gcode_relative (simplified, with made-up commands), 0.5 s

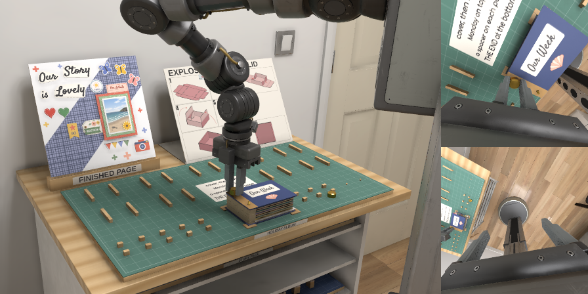R 305 -87 1318, 0 0 -100, 0 -100 0, 110. L 211 464 917, 0 0 -100, -42 -91 0, 21. Base. Camera -842 189 1448, 89 27 -37, 30 -95 3

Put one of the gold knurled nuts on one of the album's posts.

T2 G91 G1 X0.0 Y-0.5 Z-0.1 A0.0 B0.0 C-59.3 S12.7
